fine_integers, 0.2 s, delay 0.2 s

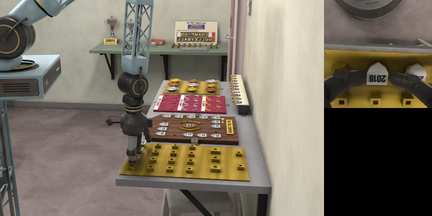R 462 -13 19, 1 4 -100, 18 98 4, 38, tips 0 -32 158, 30 124 157, 0 30 160, -30 125 157. Base. Camera 469 -1408 651, 6 95 -30, 100 -7 0
46170,-1314,1875,2873,31231,647,3818,0,-3188,15809,3034,12441,15722,0,2960,16038,-3034,12458,15655,0,0,0

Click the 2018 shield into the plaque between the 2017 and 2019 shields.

46204,-1252,2005,3009,31218,509,3079,0,-2688,15809,3034,12495,15640,0,2459,16038,-3034,12434,15661,-6,0,-1
